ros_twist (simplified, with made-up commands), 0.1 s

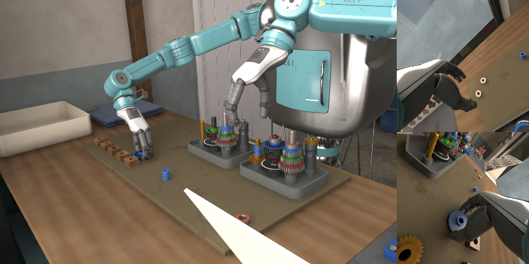R 606 -216 826, 0 0 -100, 13 99 0, 52, tips 15 10 124, 24 78 126, 6 78 125. L 568 191 1013, 0 0 -100, -100 1 0, 63, tips 15 -8 124, 24 -85 125, 7 -85 125. Base. Camera 1048 652 1227, -57 -75 -34, -78 62 -6

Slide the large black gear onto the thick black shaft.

right_twist: {linear: {x: -0.005, y: 0.000, z: 0.081}, angular: {x: -0.04, y: 0.00, z: -0.04}}
right_gripper: {position: 0.038}
right_thumb: {thumb_x: 0.000, thumb_y: 0.000, thumb_z: 0.000}
right_index: {index_x: 0.000, index_y: 0.000, index_z: 0.000}
right_middle: {middle_x: 0.000, middle_y: 0.000, middle_z: 0.000}
left_twist: {linear: {x: 0.000, y: 0.000, z: 0.000}, angular: {x: 0.00, y: 0.00, z: 0.00}}
left_gripper: {position: 0.063}
left_thumb: {thumb_x: 0.000, thumb_y: 0.000, thumb_z: 0.000}
left_index: {index_x: 0.000, index_y: 0.000, index_z: 0.000}
left_middle: {middle_x: 0.000, middle_y: 0.000, middle_z: 0.000}
cmd_vel: {linear: {x: 0.000, y: 0.000}, angular: {z: 0.00}}
